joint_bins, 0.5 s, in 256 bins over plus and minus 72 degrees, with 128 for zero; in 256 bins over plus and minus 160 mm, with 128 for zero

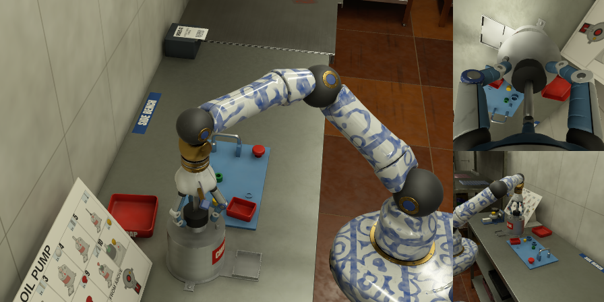R joints -153 -51 -101 78 -50 89 53, 558 123 167, -1 0 -100, 99 -12 -1, 65, tips 0 -40 147, 35 21 146, -35 20 147. Torso joints 536. Base. Camera 374 1039 1159, 10 -75 -65, -99 -15 2

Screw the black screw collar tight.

130 116 145 129 113 137 33 116 128 128 128 128 128 128 128 128 128 129 128 128 128
